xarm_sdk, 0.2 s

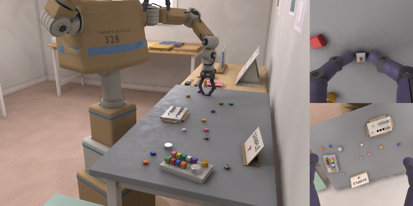R 283 28 1355, 0 0 -100, 0 100 0, 126, tips 0 -74 146, 0 74 147. L 249 532 855, 0 0 -100, 100 0 0, 22, tips 0 19 146, 0 -19 146. Base. Camera 1047 -897 1378, -61 72 -34, 77 64 -1
right.set_servo_cartesian([282.6, 27.9, 1355.5, -179.9, -0.1, -180.0])
right.set_gripper_position(850)
right.move_thumb(0.0, -74.4, 146.1)
right.move_index(0.0, 73.6, 146.7)
left.set_servo_cartesian([248.7, 531.7, 855.5, -179.9, 0.1, 90.3])
left.set_gripper_position(147)
left.move_thumb(0.0, 19.2, 145.7)
left.move_index(0.0, -19.2, 146.3)
base.move(0.0, 0.0, 0.0)

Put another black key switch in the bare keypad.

right.set_servo_cartesian([282.7, 28.1, 1355.5, -180.0, -0.1, -180.0])
left.set_servo_cartesian([248.9, 532.0, 857.5, -179.9, 0.1, 90.3])
left.set_gripper_position(92)
left.move_thumb(0.0, 15.2, 145.7)
left.move_index(0.0, -15.3, 146.3)
